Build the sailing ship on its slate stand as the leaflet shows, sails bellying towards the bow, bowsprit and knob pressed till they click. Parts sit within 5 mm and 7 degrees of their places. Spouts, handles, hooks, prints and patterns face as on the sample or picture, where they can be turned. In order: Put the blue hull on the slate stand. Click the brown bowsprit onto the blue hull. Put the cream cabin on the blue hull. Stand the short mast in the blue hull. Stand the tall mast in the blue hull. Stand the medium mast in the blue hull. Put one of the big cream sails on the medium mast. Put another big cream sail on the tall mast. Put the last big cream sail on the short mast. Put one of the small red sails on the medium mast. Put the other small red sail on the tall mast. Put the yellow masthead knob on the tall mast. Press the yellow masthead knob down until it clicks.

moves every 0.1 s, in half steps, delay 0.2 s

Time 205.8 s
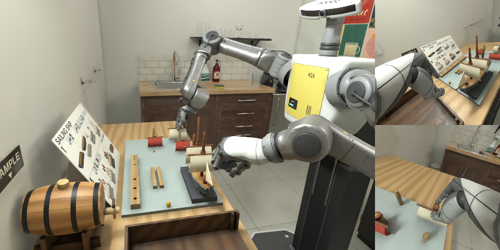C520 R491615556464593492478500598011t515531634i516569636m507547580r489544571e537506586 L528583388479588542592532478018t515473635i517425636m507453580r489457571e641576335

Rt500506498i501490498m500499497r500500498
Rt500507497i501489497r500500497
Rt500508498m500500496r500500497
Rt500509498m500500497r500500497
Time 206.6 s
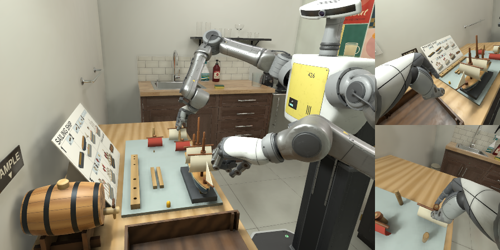C520 R491615556464593492478500598008t516532634i517567635m507547575r489544566e536506586 L528583388479588542592532478018t515473635i517425636m507453580r489457571e641576335

hold
R503488501t500508498m500500497r500501497
R503474501
R503460501t500508498m500500497r500501498
R504450499
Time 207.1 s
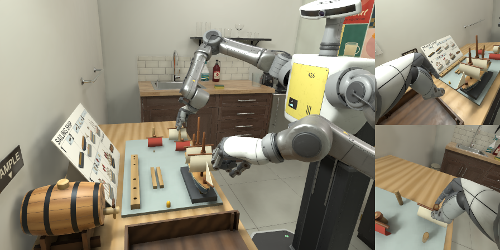C520 R491615556464593492478500598008t516532634i517567635m507547572r489545563e537505586 L528583388479588542592532478018t515473635i517425636m507453580r489457571e641576335

R505434492
R507422478t500509498m500501498r500501499e519454499
R510422453e507454478
R515432428e492462458
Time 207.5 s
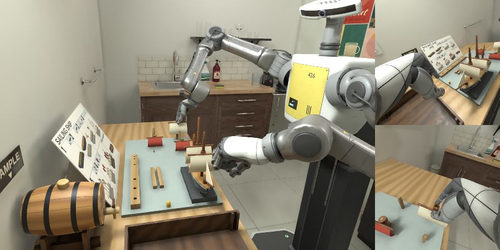C520 R491605555464593492478500598008t516532634i517566635m507547569r489546561e541499589 L528583388479588542592532478018t515473635i517425636m507453580r489457571e641576335

R520448407498500501500e478470438
R520458398e469480426
R522464395e467484421
R523466394500498500500e471486419
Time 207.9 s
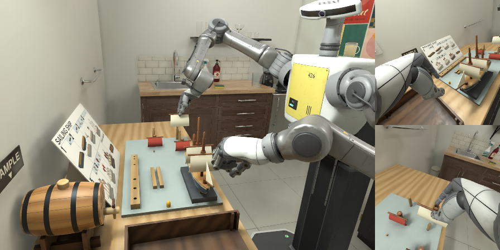C520 R494590542463593491478500598009t516532634i517566635m507548567r489547560e540491582 L528583388479588542592532478018t515473635i517425636m507453580r489457571e641576335

R524466396e476486415
R522464395t500509498e480484411
R522464397498498501500t500509498
R522464397t500509498
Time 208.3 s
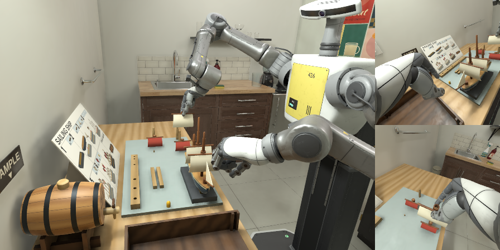C520 R499583519463593492478500597009t516532634i517566635m507548567r489547560e535487564 L528583388479588542592532478018t515473635i517425636m507453580r489457571e641576335

R522464397t500509498
R522464397t500509498
R524464396t500509498
R524466396498498501500t500509497
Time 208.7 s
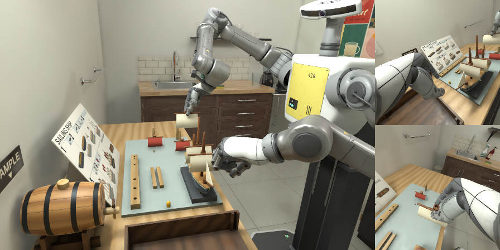C520 R503576497463592491477500597009t515532634i517566635m507548567r489547560e533484546 L528583388479588542592532478018t515473635i517425636m507453580r489457571e641576335

R522468397t500509497e510492410
R521474404t500509498
R517506429t500509498
R510540460t500509498
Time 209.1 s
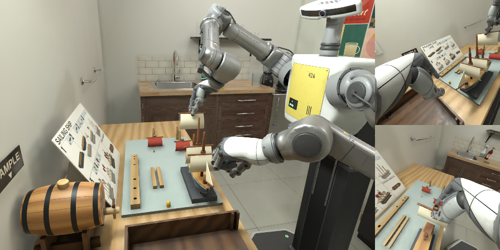C520 R508569475463592491477500597009t516532634i517566635m507548567r489547560e534482527 L528583388479588542592532478018t515473635i517425636m507453580r489457571e641576335

R503558486t500509498i501492498
R501558497t500509498
R504552500t500509498
R504542500t500509498
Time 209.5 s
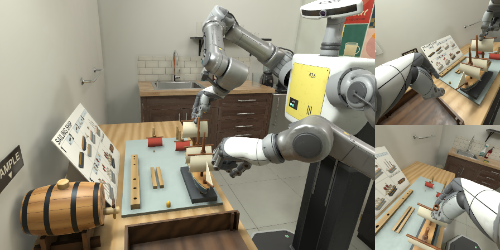C520 R510575464463592491477500597009t516532634i517566635m507548567r489547560e534487516 L528583388479588542592532478018t515473635i517425636m507453580r489457571e641576335

R503524501t500509498
Rt500508498
Rt500508498
Rt500508498
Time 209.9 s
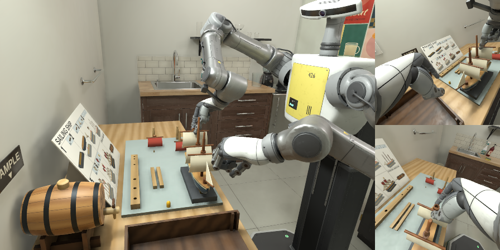C520 R510584463463592490476501597009t516532634i517567635m507548567r489547560e532493513 L528583388479588542592532478018t515473635i517425636m507453580r489457571e641576335

Rt500508498
Rt500508498
Rt500508498
Rt500508498
Rt500508498i501491498
Rt500508498
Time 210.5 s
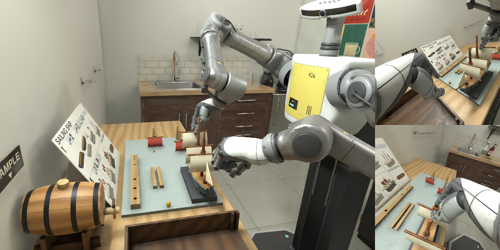C520 R510584464463592490476501597009t516532634i517567635m507548567r489547560e532493513 L528583388479588542592532478018t515473635i517425636m507453580r489457571e641576335

Rt500508498
R503498503t500508497
Rt500508497
R501498504t500509498
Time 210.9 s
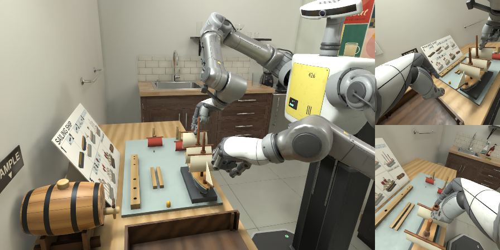C520 R510584464463592490476501597009t516532634i517567636m507548567r489547560e532493513 L528583388479588542592532478018t515473635i517425636m507453580r489457571e641576335

R501498504t500509498
Rt500509498
R503500503t500509498
R501504504502498499500t500509498
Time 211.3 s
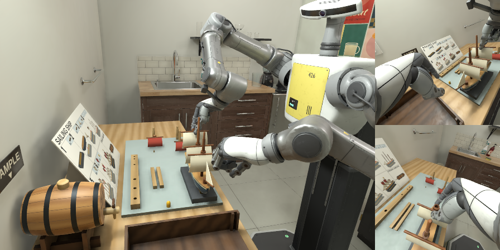C520 R510584464463592490476501597009t516532634i517566636m507548567r489547560e532493513 L528583388479588542592532478018t515473635i517425636m507453580r489457571e641576335

R501508504t500509498
R501510502502500499500t500509498
R503512501t500509498
R503516501t500509498
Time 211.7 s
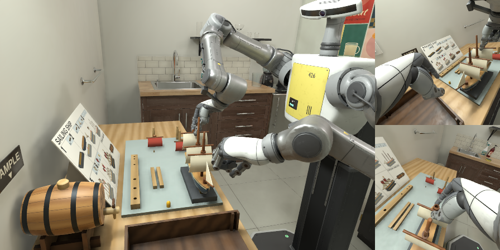C520 R510585464463593491476500597009t516532634i517566636m507548567r489547560e531493513 L528583388479588542592532478018t515473635i517425636m507453580r489457571e641576335

R501520504t500508498
R501522504503500501500t500508498
R503518501505500502500t500509498
R503512501507500502500t500509498
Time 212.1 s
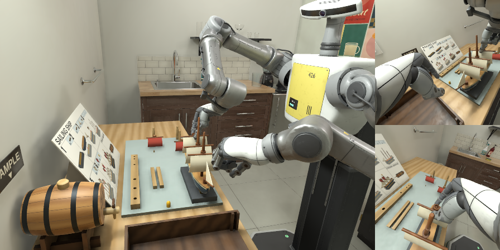C520 R510589464463593491476499597009t516532634i517566636m507548567r489547560e531496512 L528583388479588542592532478018t515473635i517425636m507453580r489457571e641576335

R503506501507500502500t500508498
Rt500509498
Rt500509498
Rt500508498
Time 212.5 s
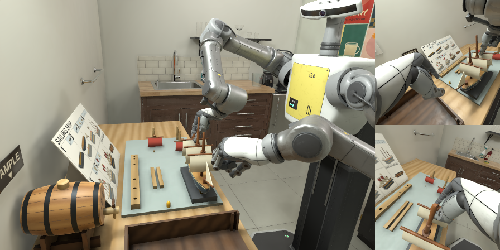C520 R510592464462592496476494597009t516532634i517566636m507548567r489547560e531498508 L528583388479588542592532478018t515473635i517425636m507453580r489457571e641576335

Rt500508498
Rt500509498
Rt500509498
Rt500508498
Rt500508498
Rt500504499i501495499
Rt500501500i500500501
Rt500499500i500501500
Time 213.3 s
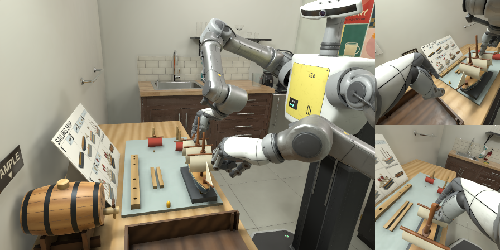C520 R510592464462592496476494597009t515532634i517566636m507548567r489547560e531498508 L528583388479588542592532478018t515473635i517425636m507453580r489457571e641576335

R501496504
R503490503t500499500i500500499
R505482502t500499500i500501500
R508472503t499495500i499505500m500500501r500500501
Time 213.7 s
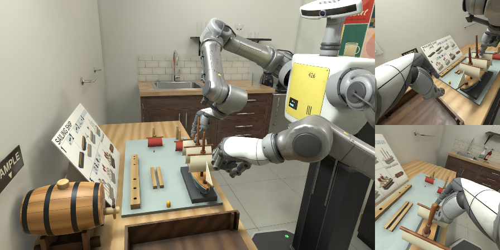C520 R510591464462592496476494597011t515530635i517568636m507548567r489547560e531498508 L528583388479588542592532478018t515473635i517425636m507453580r489457571e641576335

R510464505t499493500i500509500m500500502r500498505
R508470505t499492500i500509500m500499507r500497507
R505484502t499496500m500497509r500497507
Rm500498508r500499506
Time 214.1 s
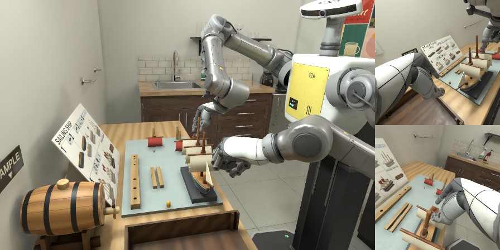C520 R512586464462592496476494597020t514525635i516574636m507548569r489545563e532495509 L528583388479588542592532478018t515473635i517425636m507453580r489457571e641576335

Rm500500506r500500504
Rr500500503
R508494505
R523484508
